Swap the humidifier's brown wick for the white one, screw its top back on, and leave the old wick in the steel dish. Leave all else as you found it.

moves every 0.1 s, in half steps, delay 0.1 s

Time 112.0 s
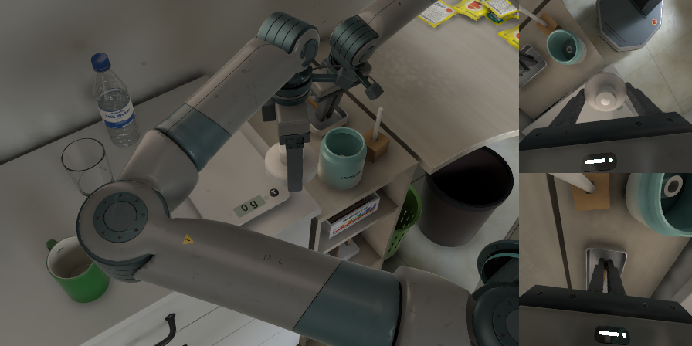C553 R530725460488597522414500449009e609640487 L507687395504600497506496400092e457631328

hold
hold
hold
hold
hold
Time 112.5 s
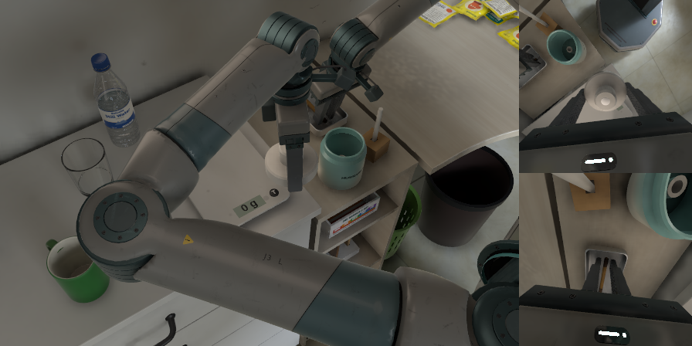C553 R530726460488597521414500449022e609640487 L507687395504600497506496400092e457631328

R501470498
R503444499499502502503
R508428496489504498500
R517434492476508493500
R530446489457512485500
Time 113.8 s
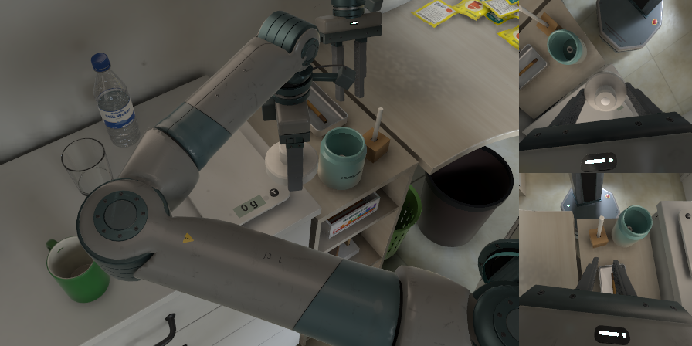C553 R543704454507586449404491472035e624642491 L508687395504600497506497400092e457631329

R541460465430518479503
R539462468434518479500
R534464472442514482500
R526472476454512486500e516538498
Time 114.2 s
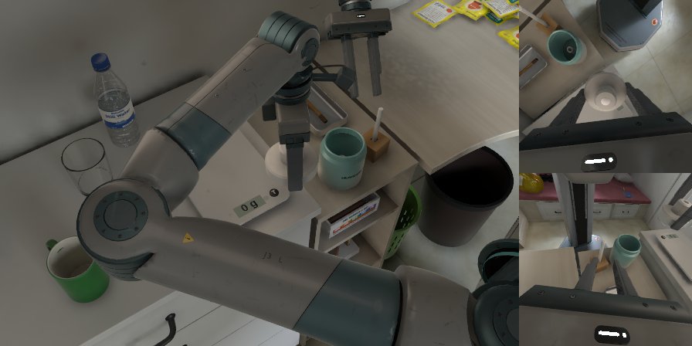C553 R550698448509556418401495486038e629652491 L508687395504600497506496400092e457631329

R518480484466508489500
R511488488
R504492493492502497500
hold
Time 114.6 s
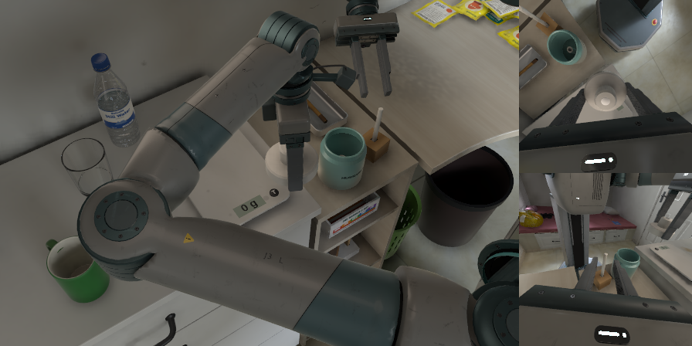C553 R554694446507535407400500493038e632657491 L508687395504600497506496400092e457631329

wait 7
R499498497
hold
hold
hold
R502504482500500500497
R504510466500500500492
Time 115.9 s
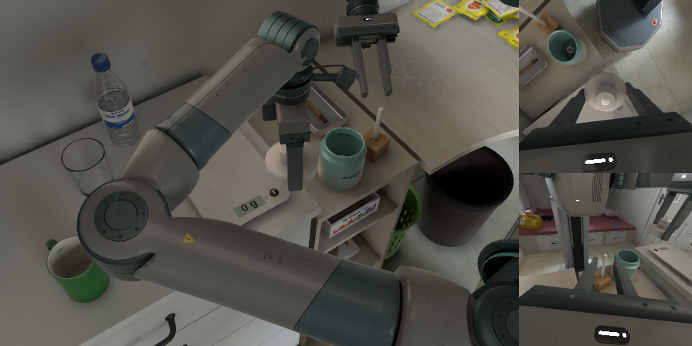C553 R554694445507534406400500493038e632658491 L508687395504600497506496400092e457631329

R505514453
R503516449500500500496
R504514452
R503512456
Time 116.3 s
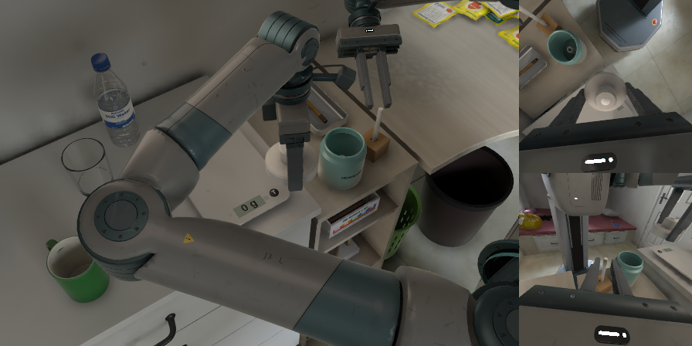C553 R555696438507534406400500493026e634659491 L508687395504600497506496400092e457631329

R503508471
hold
hold
hold
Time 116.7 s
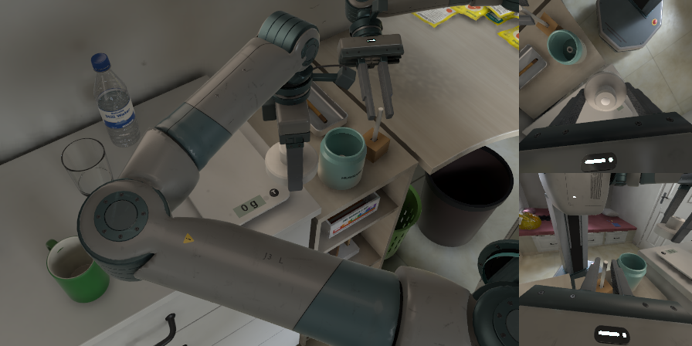C553 R555698433507534406400500493026e634661490 L508687395504600497506496400092e457631329

R501498498499500502482
hold
hold
hold
hold
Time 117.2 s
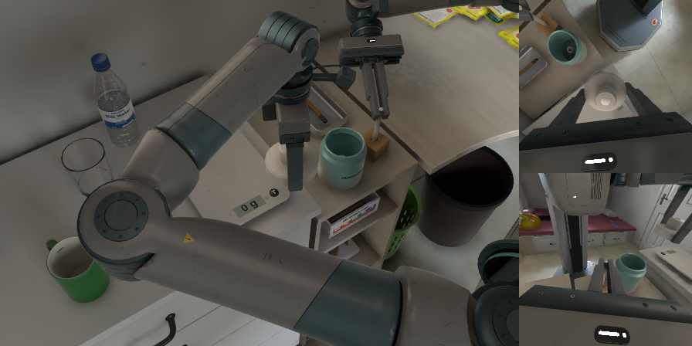C553 R555698433507534406400500493009e635661490 L508687395504600497506496400092e457631329

R499498497501500498497
hold
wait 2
R501474498e496484502
R501446498e502472504
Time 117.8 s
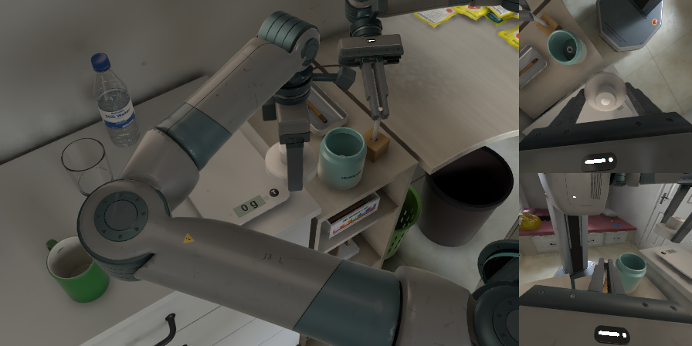C553 R555698433507534406400501493008e634661490 L508687395504600497506496400092e457631329

R498414496e497462505
R492398490e489454505
R475390476499496502500
R455396462500494500500
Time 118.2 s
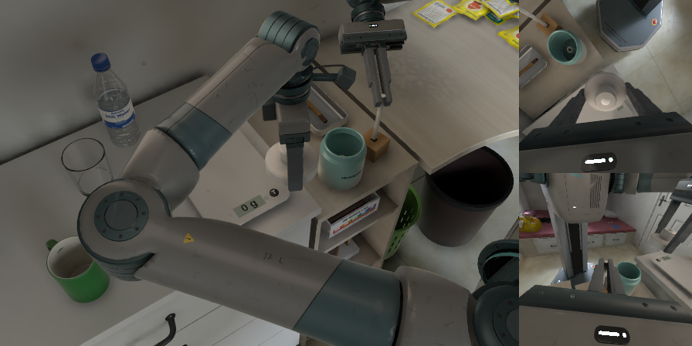C553 R554686433507534406400500493008e635655491 L508687395504600497506496400092e457631329

R433418445500490500500
R420444433500490500500e395476484
R423474436499490502500e395492480
R438494446500492500500e413500479
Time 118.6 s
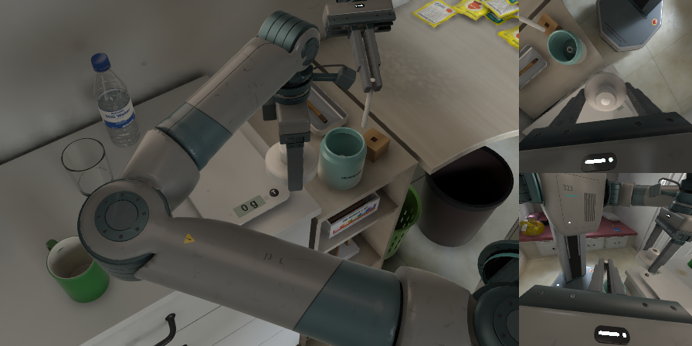C553 R544671425511534407401500488008e622648490 L508687395504600497506496400092e457631329

R462502467e447508486
Re476504493
hold
hold
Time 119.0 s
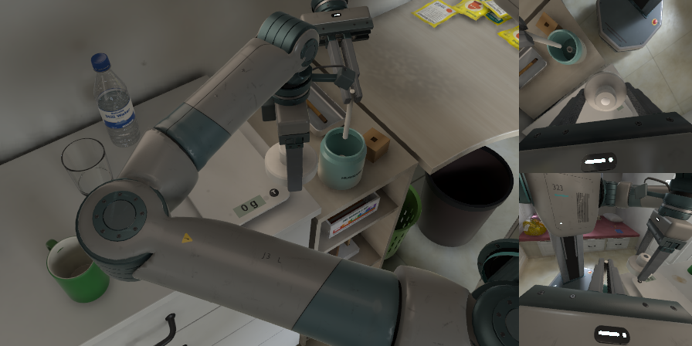C553 R536670418515534407401501484008e611648488 L507687395504600497506496400092e457631329

hold
hold
R501500498
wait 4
R502522497
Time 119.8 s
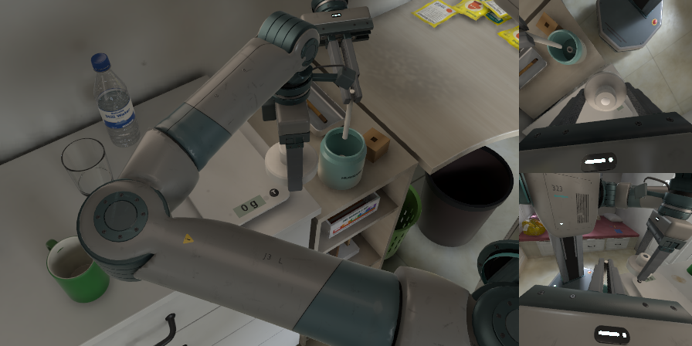C553 R536670418515534407401500484008e611648488 L507687395504600497506496400092e457631329

R502548497
R502570497e493540496
R501572498e496540495
R501560498e493528496
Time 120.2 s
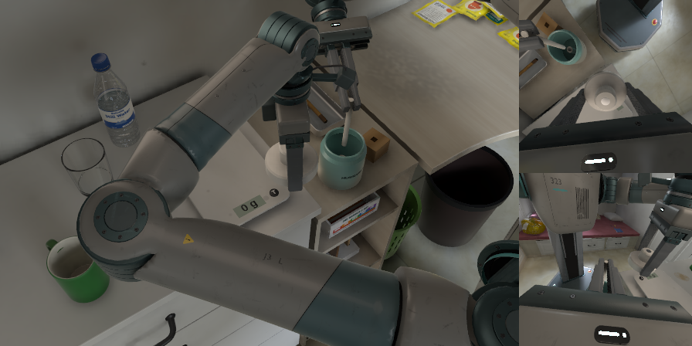C553 R536677418515534407401500484008e611652487 L508687395504600497506496400092e457631329

R502542497
R501526498
R501518498
R501510498
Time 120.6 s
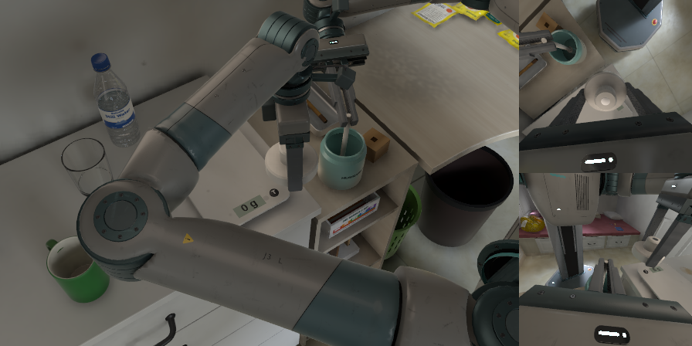C553 R536686418515534407401500484008e611656487 L508687395504600497506496400092e457631329

hold
R501500498
hold
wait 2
R501512498
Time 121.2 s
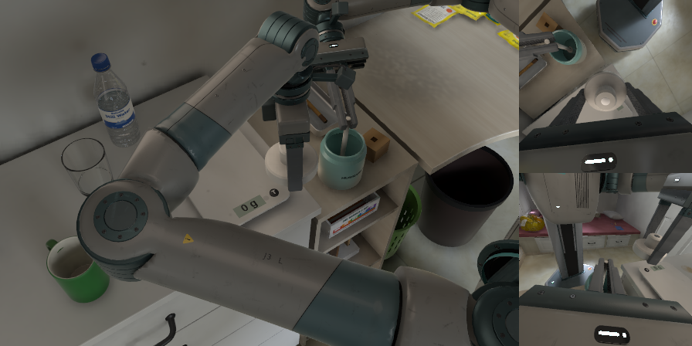C553 R536688418515534407401500484008e611657487 L507687395504600497506496400092e457631329

R501528498
R501542498
R501544498
R501538498
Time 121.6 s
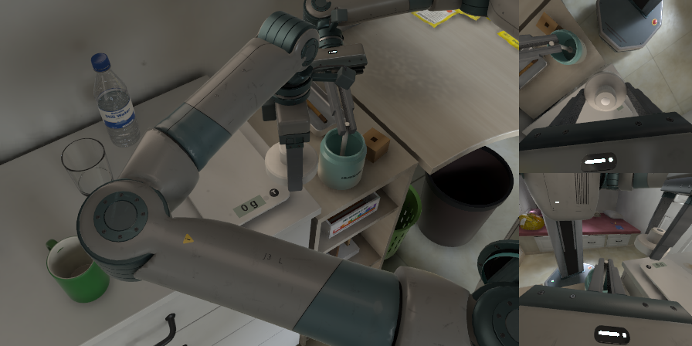C553 R536693418515534407401500484008e611659486 L507687395504600497506496400092e457631329

R501528498
hold
R501506498500500500540
R501500498500500500540
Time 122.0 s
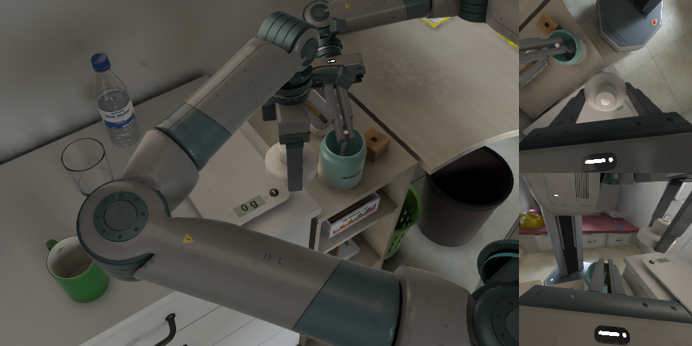C553 R536698418515534407401500484011e610662486 L507687395504600497506496400092e457631329

R501498498500500500540
R501498498500500500540
R501498498500500500540
R501498498500500500522
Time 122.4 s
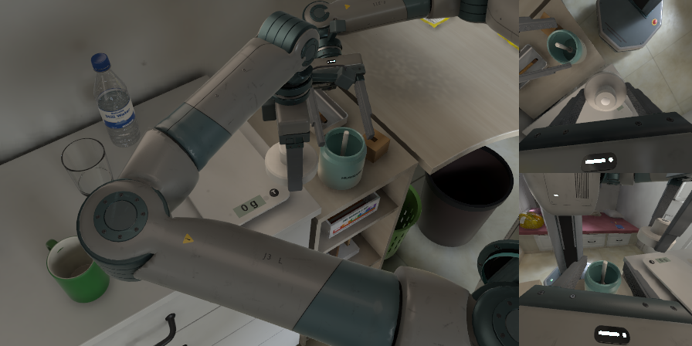C553 R536698418515534407401500484097e610663486 L507687395504600497506496400092e457631329

hold
hold
hold
hold
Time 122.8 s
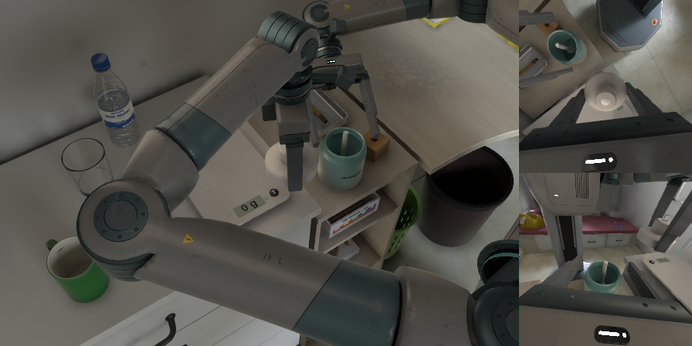C553 R536698418515534407401500484109e610663486 L507687395504600497506496400092e457631329

hold
hold
hold
hold
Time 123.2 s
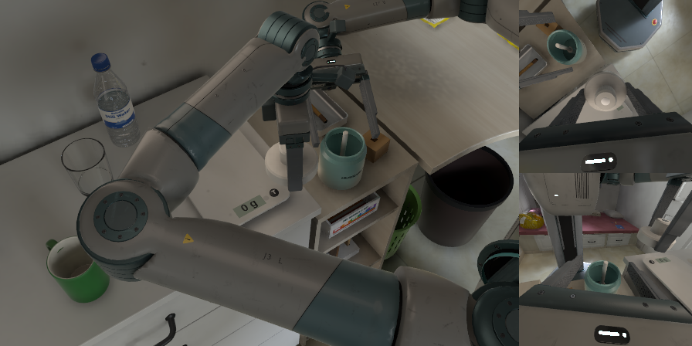C553 R536698418515534407401500484109e610663486 L507687395504600497506496400092e457631329

hold
hold
hold
hold
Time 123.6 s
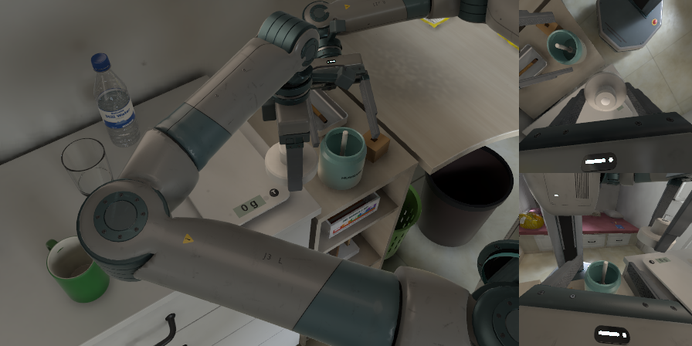C553 R536698418515534407401500484109e610663486 L507687395504600497506496400092e457631329

R503520495e497504498 L519498515500494500500
R503544492 L540500534502486501500
R504570491 L566502557502478504500
R504580491 L580502571502472504500
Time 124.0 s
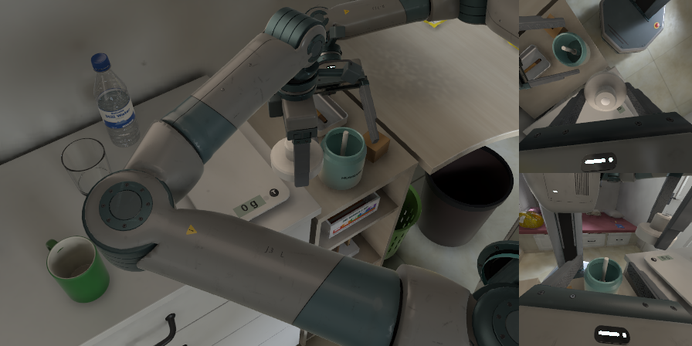C553 R536702417515534407401500484109e610663486 L511687399504600497511497401092e458631332

R504578491 L589502580502468504500
R502562489 L590504581504468505500
R500538493 L588508577504468505500
R502516494502500501460 L578514567505472503500
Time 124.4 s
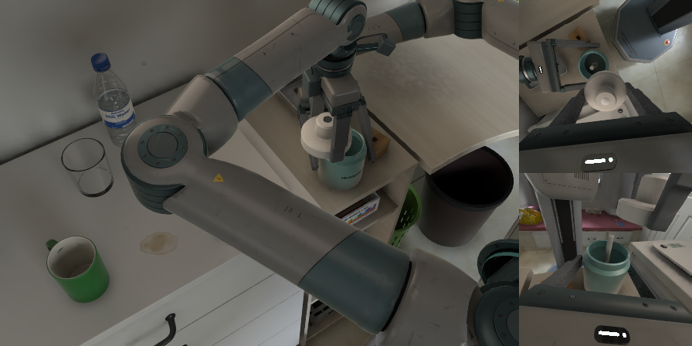C553 R536715416515534407401500484109e609671483 L526688413501600498530498405092e466628350

R501504498502500501460 L555530547503480502500
R501500498502500501460 L531546526
R501500498500500500490 L513556509503496499500
R499500497500500500490 L504554501
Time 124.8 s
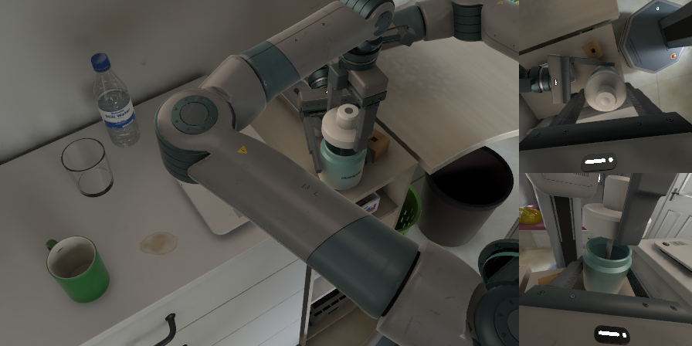C553 R536716416515534407401500484093e609672483 L535694421500600500540500408092e474629362

R499500497502500501490 L501536498
hold
hold
hold
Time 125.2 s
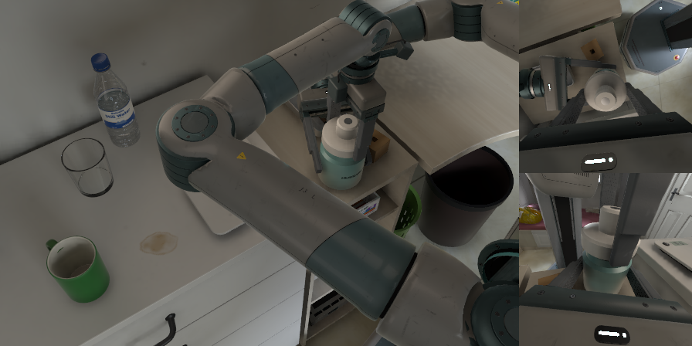C553 R536716416515534407401500484093e609672483 L536700421500600501541500409092e474634363

hold
hold
hold
hold
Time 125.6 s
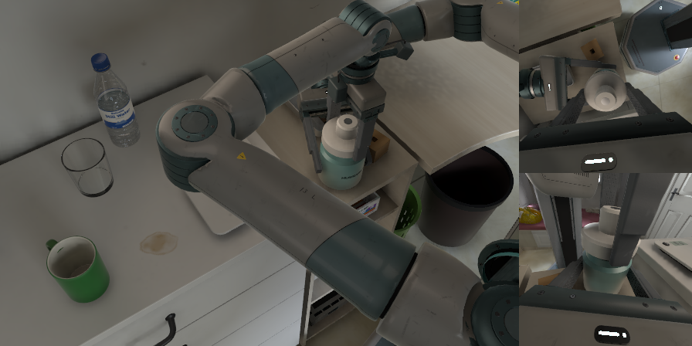C553 R536716416515534407401500484093e609672483 L536700421500600501541500409092e474634363

hold
hold
hold
L499500497
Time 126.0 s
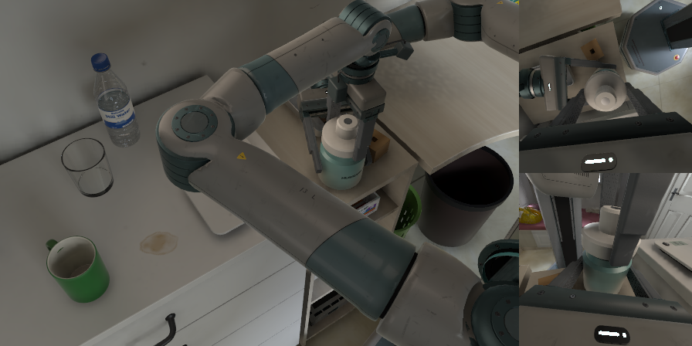C553 R536716416515534407401500484093e609672483 L536700421500600501541500409092e474634363

L499504497
L499508497
L499508497
L499508497
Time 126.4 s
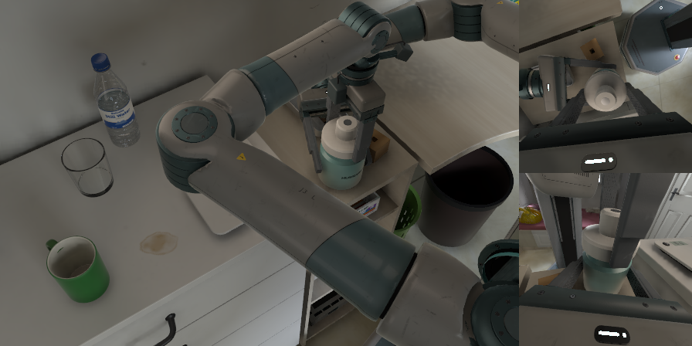C553 R536716416515534407401500484093e609672483 L536701421500600500541500409092e474635363

L499508497
L499508497
L499508497
L501506498
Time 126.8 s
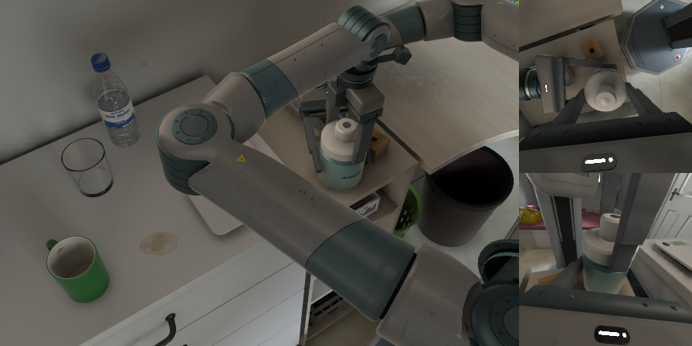C553 R536716416515534407401500484093e609672483 L535703421500600501541500409092e474636363

hold
L501500498
hold
hold
